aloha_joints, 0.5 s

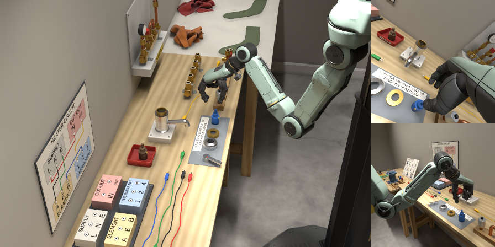R joints 57 14 117 19 -98 -23, 427 -389 142, 1 0 -100, 90 -44 1, 41, tips 20 26 149, 31 86 150, 8 86 149, -13 48 79. Torso joints 695. Base. Camera 866 1448 1471, -14 -78 -61, -98 18 -1
[0.998, 0.246, 2.044, 0.323, -1.703, -0.396, 0.35, 0.020, 0.026, 0.149, 0.031, 0.086, 0.150, 0.008, 0.086, 0.149, -0.013, 0.048, 0.079, 0.695, 0.000, 0.000, 0.000]

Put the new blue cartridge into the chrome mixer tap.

[1.028, 0.199, 1.997, 0.324, -1.622, -0.438, 0.35, 0.020, 0.025, 0.149, 0.031, 0.086, 0.150, 0.008, 0.086, 0.149, -0.013, 0.048, 0.079, 0.696, 0.000, 0.000, 0.000]
